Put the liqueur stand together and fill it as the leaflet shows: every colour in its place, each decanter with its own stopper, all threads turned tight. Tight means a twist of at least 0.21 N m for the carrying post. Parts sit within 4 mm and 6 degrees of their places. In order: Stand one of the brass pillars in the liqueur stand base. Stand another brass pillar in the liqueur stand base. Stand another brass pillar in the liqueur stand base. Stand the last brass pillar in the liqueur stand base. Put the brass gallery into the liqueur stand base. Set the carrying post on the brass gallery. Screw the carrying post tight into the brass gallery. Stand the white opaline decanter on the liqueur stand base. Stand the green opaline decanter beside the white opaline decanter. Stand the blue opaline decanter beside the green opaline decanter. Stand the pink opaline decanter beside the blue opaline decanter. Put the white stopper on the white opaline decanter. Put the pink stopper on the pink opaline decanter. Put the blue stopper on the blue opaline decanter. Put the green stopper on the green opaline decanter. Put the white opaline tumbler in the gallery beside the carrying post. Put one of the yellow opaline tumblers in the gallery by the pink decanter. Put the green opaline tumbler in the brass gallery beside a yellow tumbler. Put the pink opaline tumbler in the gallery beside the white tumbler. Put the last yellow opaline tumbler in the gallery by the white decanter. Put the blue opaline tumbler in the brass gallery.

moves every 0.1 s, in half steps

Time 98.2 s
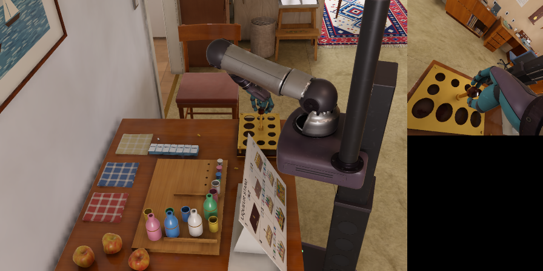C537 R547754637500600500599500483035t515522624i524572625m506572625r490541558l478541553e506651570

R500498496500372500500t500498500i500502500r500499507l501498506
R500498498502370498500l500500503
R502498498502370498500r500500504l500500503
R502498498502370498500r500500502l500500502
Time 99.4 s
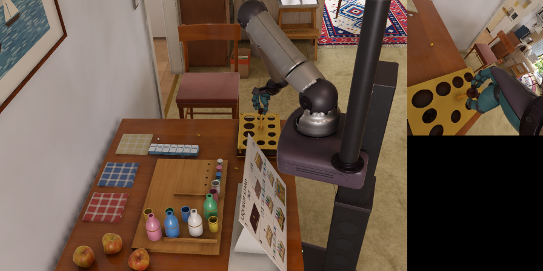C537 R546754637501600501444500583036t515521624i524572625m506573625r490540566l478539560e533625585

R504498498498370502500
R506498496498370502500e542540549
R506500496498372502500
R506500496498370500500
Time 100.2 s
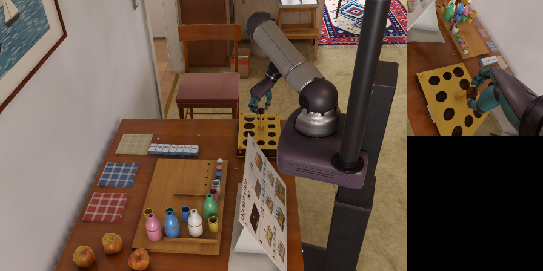C537 R547754637500600501417500444036t515521624i524572625m506573625r490540566l478539560e541641598

R502500498498372500500
R502498498500372500500
R500500498500376500500
R500498500500394498500
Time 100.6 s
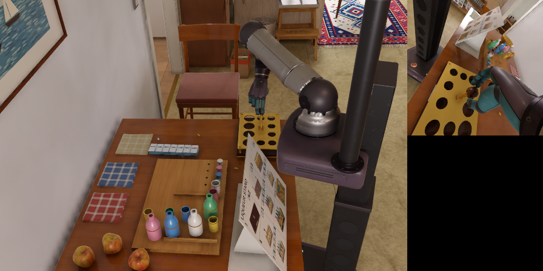C537 R547754637499600500480500402036t515521624i524572625m506573625r490540566l478539560e534649597

R500498500500416498500
R500498498500450500500
R502498498500476500500
hold
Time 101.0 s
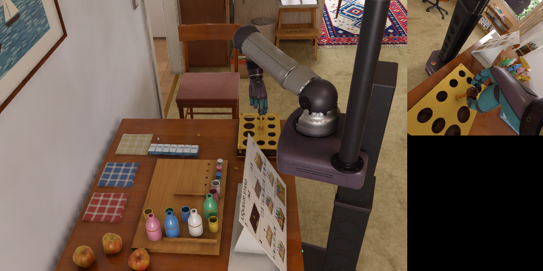C537 R547754637500600500510500400036t515521624i524572625m506573625r490540566l478539560e529651594

hold
hold
R500500498500504500500t500504500i500495500m501495500
R500500498500506500500
R500498498500510500500i500495500m500495500
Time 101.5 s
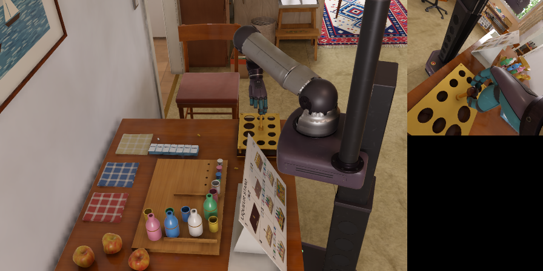C537 R547754637500600500508500400029t515525624i524568625m507569625r490540566l478539560e529651594

R502498498500516500500t500503500i500495500m500495500
R502498498500532500500t500503500i500495500m500495500
R502498498500552500500i499500500m500500499
R502498498502582500500t500503499i499497499m500497499e539478519
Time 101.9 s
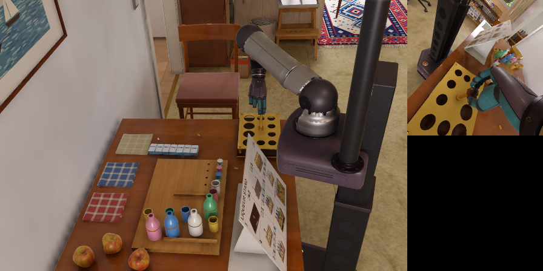C537 R547754637500600500486500401026t515526624i524566626m507568625r490540566l478539560e531651596

R500498498502606500500t501513497i499492498m499492497r500500498l501501498
R502498498502622500500t503523493i498486496m499487496r500500497
R502498498500626502500t503526491i498485495m499485494l501500497
R502498498500628502500t503527490i498485495r500500497l501500497
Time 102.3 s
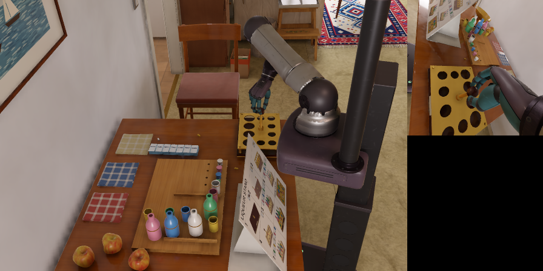C537 R547754637501600500430501428022t515528624i524565625m506566625r490540564l479540557e538645598

R500498498500628502500t503526491r500500497
R500498498502628500500r500500497l500500498
R500498498502626500500r500500497l500500498
R500498498502626500500
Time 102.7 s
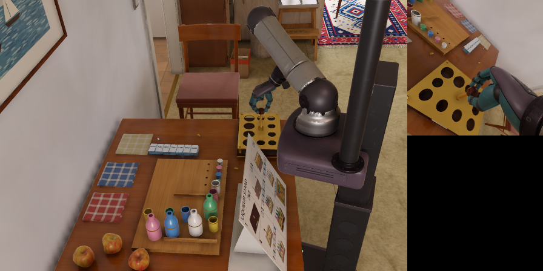C537 R547754637500600500400500507022t515528624i525564625m506565625r490540560l479540554e541635596

R500498498500626500500r500501497l500501498
R500498498500626500500
R500498498502626500500
R502498498502626500500t503527490m500487495r500501498l500501498
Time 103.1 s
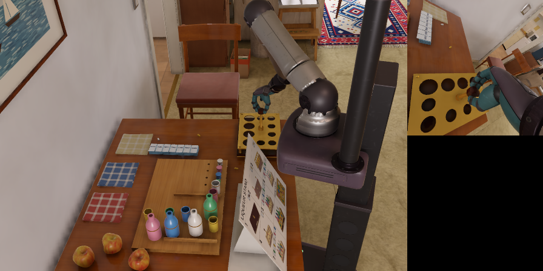C537 R547754636500600500433500575022t515528624i525564625m506565625r490541558l479541552e538627590

R502498498502628500500e427484434
R502498500500628500500
R502498500500628498500r499501499
R502498500500626498500
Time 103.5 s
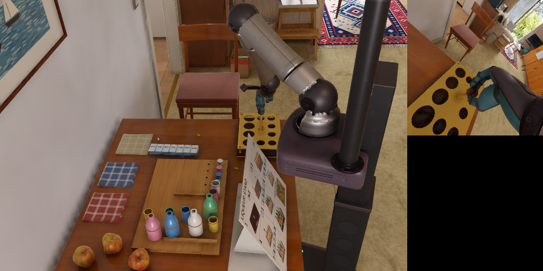C537 R547754636500600499505501600022t515528624i525564625m506565625r490542556l478541551e525625578

R502498500502626498500
R502498500502628500500
R500498500502628500500e408590421
R500500500500628500500
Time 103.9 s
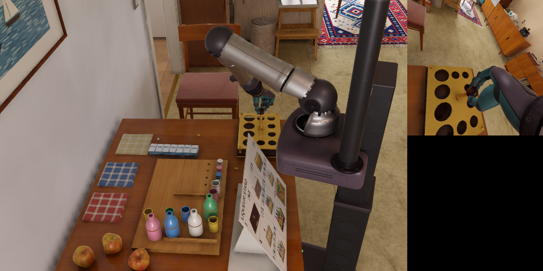C537 R547754637499600500573501568022t515528624i525564625m506565625r490542556l478541551e506636561

R500500500500626498500
R502500500498626498500
R502500500498626500500
R502500500498628500500
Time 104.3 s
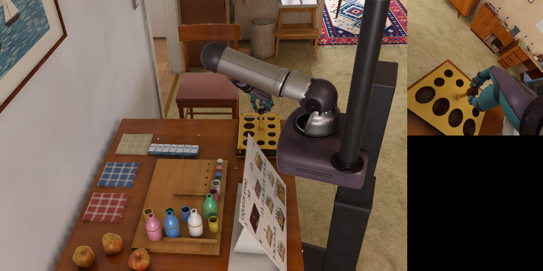C537 R546754637500600501600500498022t515528624i525564625m506565625r490542556l478541551e502650562

R502500500498624500500
R502498500498606500500
R504498500498582502500
R502498500500550502500
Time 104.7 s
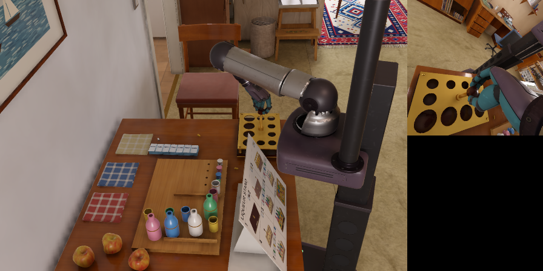C537 R547754637500600500581500441022t515528624i525564625m506565625r490542556l478541551e509657575

hold
R502498498500506500500
hold
Rt505526490i496485495r500501500
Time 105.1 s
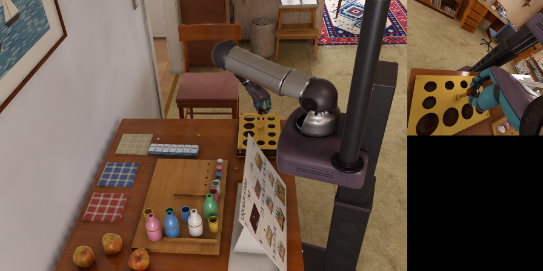C537 R547754637500600500577500436022t515528624i525564625m506566625r490542556l478541551e510657578

Rt503520494i497489497m499489496
R502498498500498500500t501507498i499496499m500496499r500500499
R502498500500492500500t499499500i501501500m500501500r500499500
R502500498500474500500t499497500i501503500m501503500
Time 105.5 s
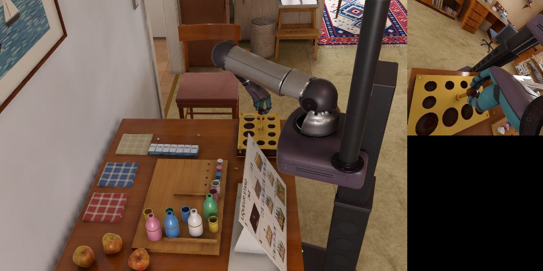C537 R547754637500600500579500438025t515526624i525566626m506567626r490542556l478541551e510657578

R500500498500450500500t499496500i501505500m500505500
R500500498500420500500t499494500i500507500m500507500r500498503l500499501
R500498498500394500500i499505500m500505500r500499506l501498505
R500496498500378500500t500498501m500502500r500499505l500499504
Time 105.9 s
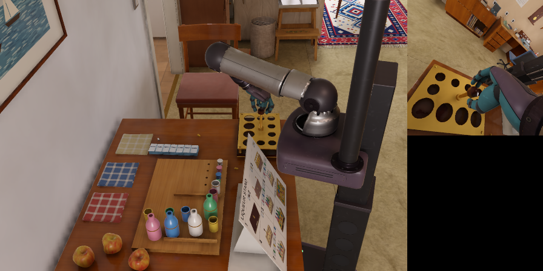C537 R546755637500600500597500474036t514521624i525572626m506573626r490540559l478540552e505654569

R500496496502372500500l500499503
R500498496502370500500t501501500r500500502l500501503
R502498496502370500500r500500502l500500503
R502498498502370498500r500500502
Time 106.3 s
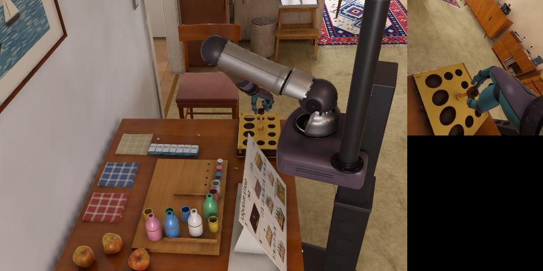C537 R546755637499600500587501549036t515522624i524573626m506573626r490540563l478540557e503643559

R504498498502372498500r500500502l500500502
R502500498502372500500r500500502l501500501
R502498498500372500500r500500502l501500501e613424599
R500498498500370502500
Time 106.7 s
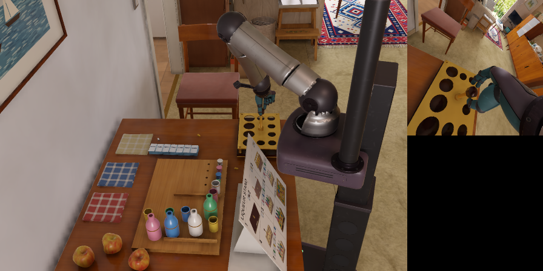C537 R547755637502600500518500598036t515522624i524573626m506573626r490540565l479540559e516629570

R498498498500370502500r500500501l500499501e628462602
R498498498500370504500
R500498498500370504500e610496579
R502498498500370504500
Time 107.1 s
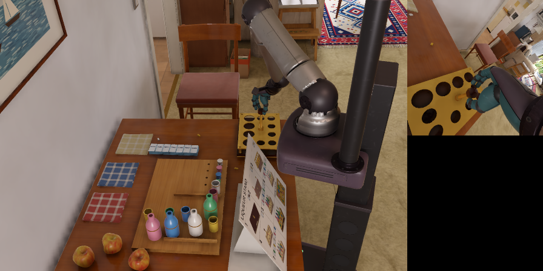C537 R546754637501600501443500582036t515522624i524573626m506573626r490540566l478539560e536624586

R504498496498370502500
R506498496498372502500
R508498497498372502500
R508500497498372502500
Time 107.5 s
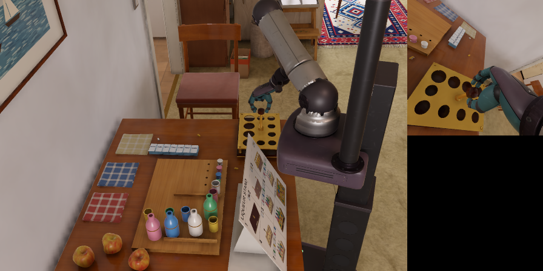C537 R546754637500600501402500519036t515522624i524573626m506573626r490540566l478539560e546629594

R506500498498370500500
R506500500498370500500
R504500500498370500500
R504498500500372500500
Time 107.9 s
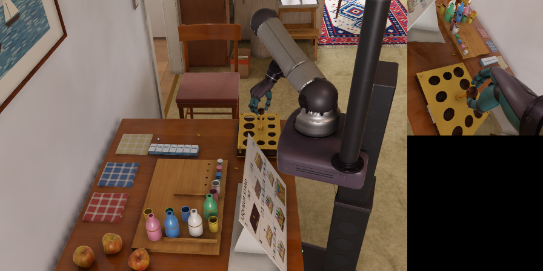C537 R547754637500600500418500443036t515522624i524573626m506573626r490540566l478539560e545639599

R502498498500372500500
R502498498500372498500
R502498498500376498500
R502498500500394498500
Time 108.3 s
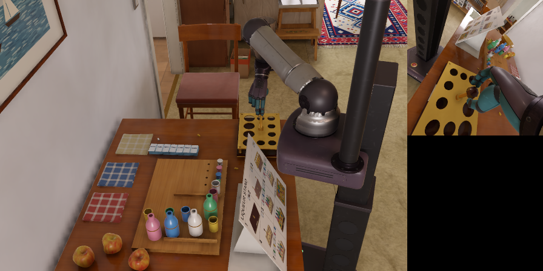C537 R547754637500600501471500404036t515522624i524573626m506573626r490540566l478539560e537647598

R500498500500416500500
R500500500500450500500
R502500498500476498500
R502500498500494498500
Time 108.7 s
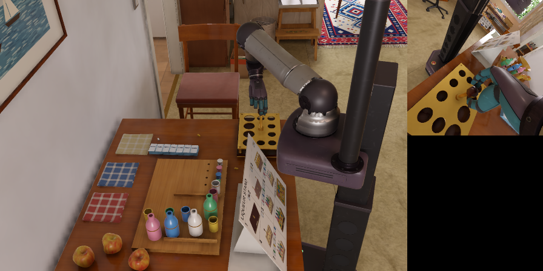C537 R547754637500600500509500400036t515522624i524573626m506573626r490540566l478539560e532649596

hold
hold
R500498498500504500500t500505500i500494500m500494500
R500498498500506500500
R502498498500510500500i500494500m500494500
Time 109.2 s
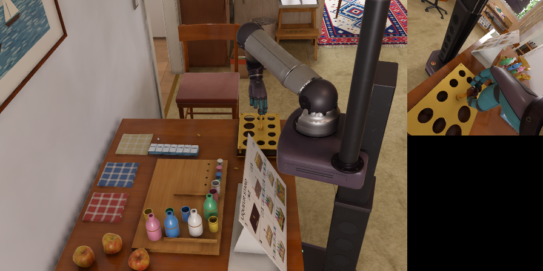C537 R547754637500600500508500400029t515525624i524568626m506569626r490540566l478539560e532649596

R502498498500516500500t500504500i500494500m500494500
R502498498500532500500t500504500i500494500m500499500
R502498498500552500500t500504499i499497499m500497498
R502500498502582500500t502515496i498493497m500492496r500500498l501501498
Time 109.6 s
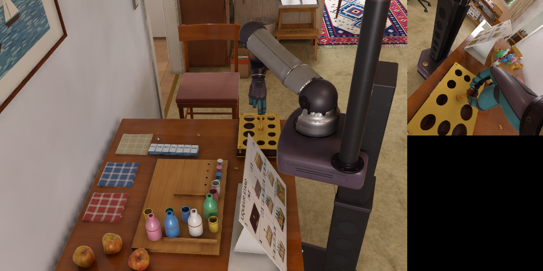C537 R547754637501600500485500401024t514527624i524565626m506567626r490540566l478539560e534649597

R502500498502606502500t503524492i498488496m499487495r500500497e547470518
R500498498502620502500t503519494i498490497m499489496l501501497
R502498498500626502500t503520494i498489497m499488496r500500497
R500498498500626500500t503523492i498488496m500487495r500500497l500500498
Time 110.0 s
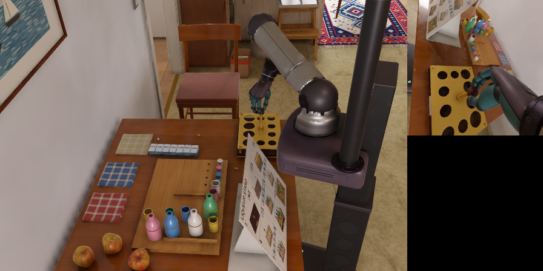C537 R547755637500600500424500435022t515528624i524565625m506566625r490540562l479540557e542643599

R500498498500628500500t503526490i498486495m500486494l500500498
R500498498502626500500r500500497l500500498e523440484
R502498498502626502500l500501498
R502498498502626500500r500501497l500501498
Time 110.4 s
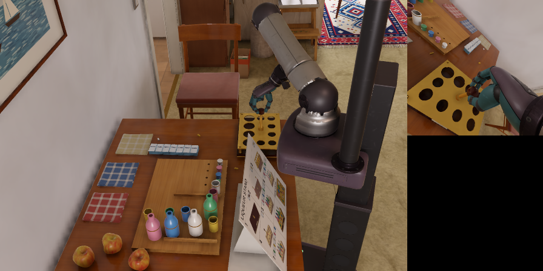C537 R547755636500600500400500507022t516528624i524564625m506566625r490540559l478541554e546633597

R500498500502628500500
R500496500500628500500t502525491r500501498l500501498
R500496500500626500500e461464457
R502498500500626500500
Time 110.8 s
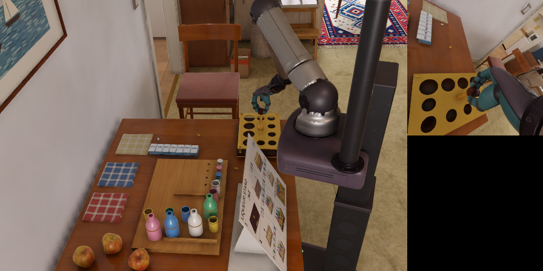C537 R547755636500600499433500575022t516528624i524564625m506565625r490541557l478542552e544625591

R502498500502626498500m499488495r500501499l500500499
R502498498502628498500
R502498498502628498500
R504498500502628498500
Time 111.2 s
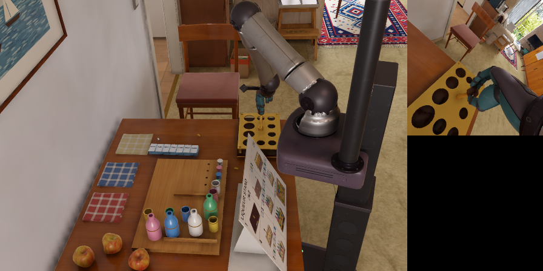C537 R546755636500600500504500600022t516528624i524564625m505565625r490542556l478542551e527624579

R504498500502628500500
R504498500502628500500t501523492i498488496m500490496r499501499e372590388
R502498500500628500500t500525491m500489496
R502498500500628498500t500526491i498487496
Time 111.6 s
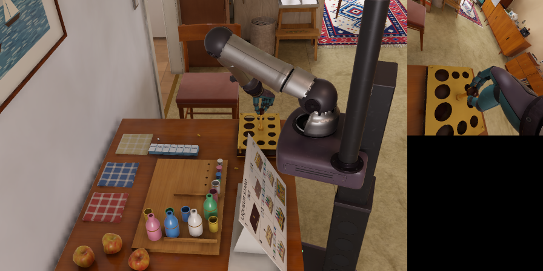C537 R546755637499600500573501568022t516528624i524564625m505565625r490543556l478542551e506637561

R502498500500628498500t501526490
R502498500500626498500m500488495
R504498500498626500500
R504498500498626500500
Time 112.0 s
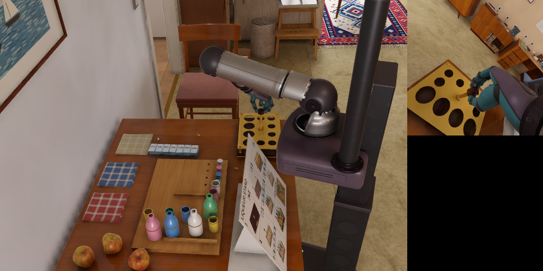C537 R546755637500600501600500498022t515528624i524564625m506566625r490543556l478542551e501653561

R504498500498624500500
R504498498498606500500
R504498498498584502500
R502498498500550502500
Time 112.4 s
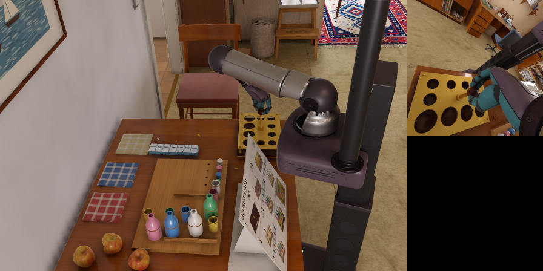C537 R547755637501600500581500441022t515528624i524564625m506566625r490543556l478542551e507659574

R502498498500524502500
hold
hold
hold
R502498498500498500500t501513496i499493498m500493497
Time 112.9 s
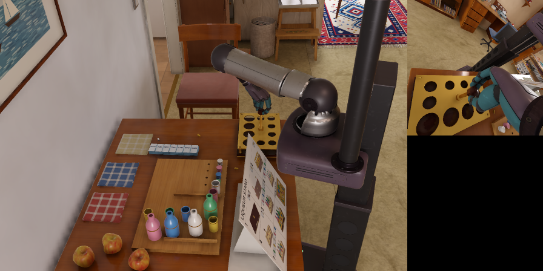C537 R547755637500600500577500436022t515528624i524564625m506566625r490543556l478542551e509659577

R502498498500492500500t500499500i500499500m500499500
R502498498500474500500t500498500i500502500m500502500
R500498498500450500500t500497500i500505500m500504500
R500498498500418500500t500495500i500508500m500507500r500499502l500500501
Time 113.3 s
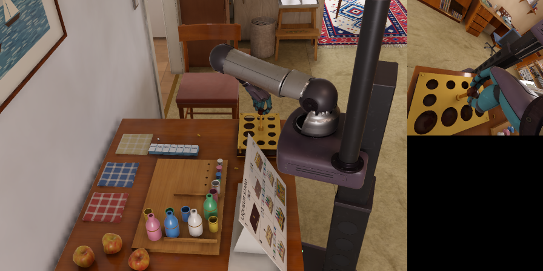C537 R547755637500600500585500447027t515525624i524566625m506568625r490543556l478542551e507658574

R500498498500394500500t500494500m500506500r501497503l500500503
R500498496502378500500t500496500i499503500m500503500r500498506l500499504
R500498496502372500500t500499501r500499504l501498506
R502498496502370500500r500500503
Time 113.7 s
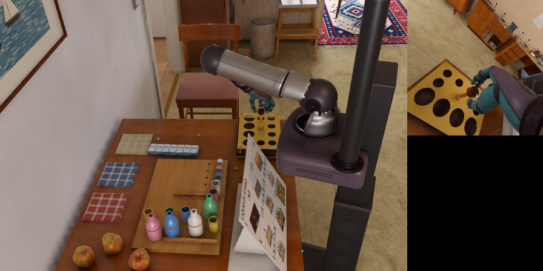C537 R546755637499600500599501512037t515520624i524572625m506573625r490540561l478541555e501652561

R502496498500370498500m501499500r500500502l501499502
R504498498500370498500t500501500r500500502l500500502
R502498498502372498500r500500502
R504500498502372500500r500500502l500500501
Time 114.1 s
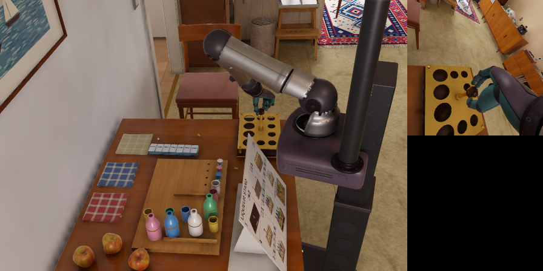C537 R547755637500600499569501572036t515521625i524572625m507572625r490540563l478540558e506637562

R502498498502370502500r500500502l501500501
R500498498502370502500r500500502e647430616
R498496498502370504500l501499501
R496496498500370504500e641474591
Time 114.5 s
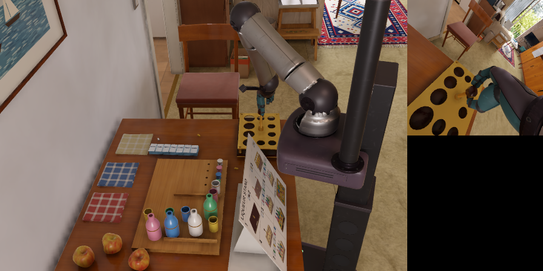C537 R547755637502600500489500599036t515522625i524572625m507572625r490540566l479539560e530624581

R498496498500370504500
R502496500500370502500
R504498498500372502500e576520552
R506500498498372502500
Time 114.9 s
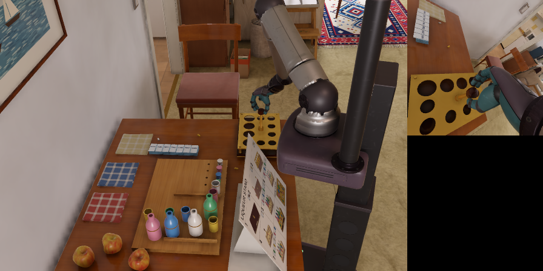C537 R546754637501600501422500562036t515522625i524572625m507572625r490540566l479539560e548623592

R508500497498370500500
R508500497498370500500
R508500497498370500500
R506500498498372500500
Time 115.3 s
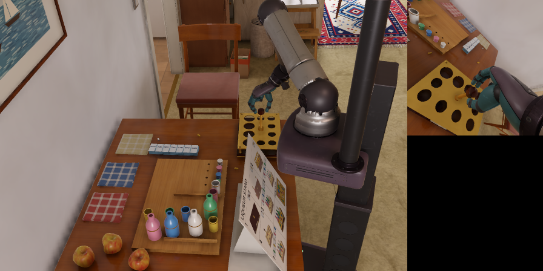C537 R546755637500600501401500489036t515522625i524572625m507572625r490540566l479539560e550631598

R506500498498372498500
R504500500498372498500
R502500500498372498500
R502500500498372500500
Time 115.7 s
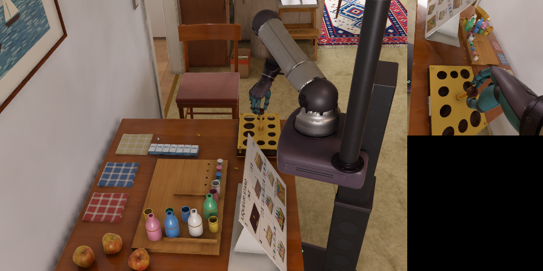C537 R547755637500600501430500429036t515522625i524572625m507572625r490540566l479539560e545642600

R502498500500374500500e455536490
R502498500500392500500
R500498500500416498500e446524478
R500498498500450498500
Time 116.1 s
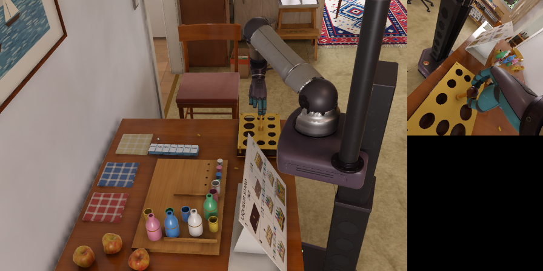C537 R547755637499600500494500400036t515522625i524572625m507572625r490540566l479539560e537647598

hold
R502498498
hold
hold
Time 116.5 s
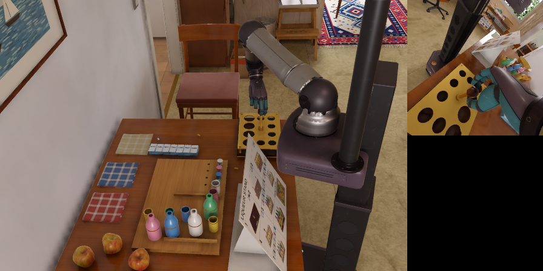C537 R547755637500600500509500400036t515522625i524572625m507572625r490540566l479539560e534648597

hold
hold
hold
R500498496
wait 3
R500498498500502500500t500505500i500495500m500495500
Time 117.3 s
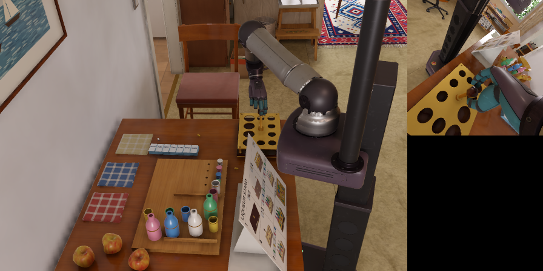C537 R547755637500600500509500400036t515522625i524572625m507572625r490540566l479539560e534648596

R500498498500504500500
R500500498500510500500t500505500i500495500m500495500
R502500498500516500500t500505500i500495500m500495500
R502500498500532500500t500500499i500495500m500495500
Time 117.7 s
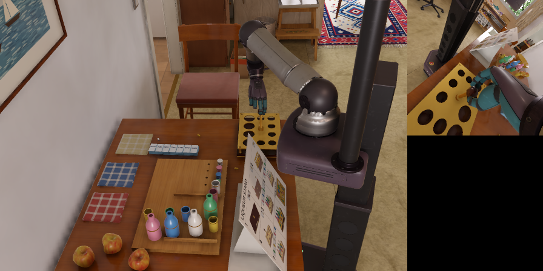C537 R547755637500600500502500400025t515526625i524566626m507567626r490540566l479539560e534648597

R502498498500552500500t501505499i500498499m500497499l500500499
R502500498502582500500t502516496i499494498m499493497r500500498l500500498
R502498498502606500500t503527491i498490496m499489494r500500497l501500497
R502498498502620502500t503529490i498487496m499487494
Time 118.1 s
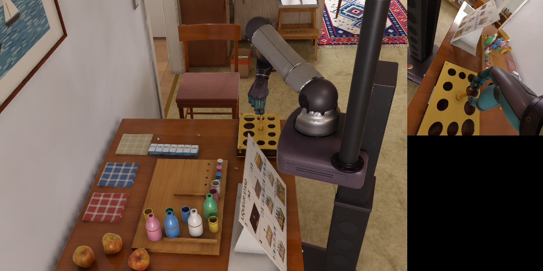C537 R547755637501600500462501407023t515528624i524565625m506566625r490540564l479539558e539646599

R502498496500626502500i498486496m499486494r500500497l501501497
R500498496500628502500r500500497
R500498498500628502500l500500498
R500498498502626500500t504528490r500500497l500500498
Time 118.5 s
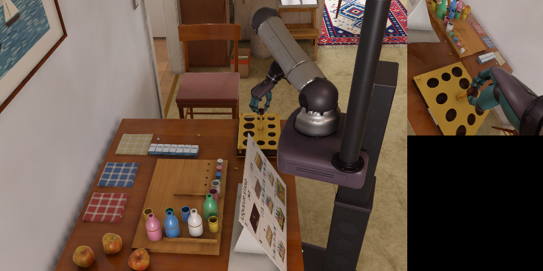C537 R547755637500600500408500460022t514528624i524565625m506565625r490540561l479540555e545638599

R500498498502626500500
R500498498502626500500r500501497l500501498
R500498498500626500500
R500498498500626500500
